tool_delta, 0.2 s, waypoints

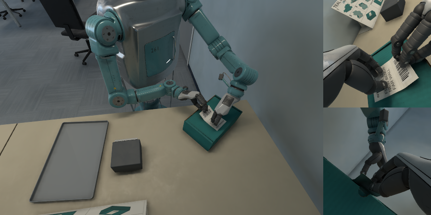R 207 576 444, 60 47 -65, 32 -88 -35, 0, tips 16 42 124, 21 53 124, 5 54 124. L 254 578 394, 0 100 0, 60 0 80, 20, tips 15 -29 125, 21 -65 125, 4 -65 125. Base. Camera 1464, 0 78 62, 100 0 0

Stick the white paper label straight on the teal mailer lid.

R500500500t502507498i500494498m499498499 L500500509500500500501t500501500i500500499m500500500 B500500500
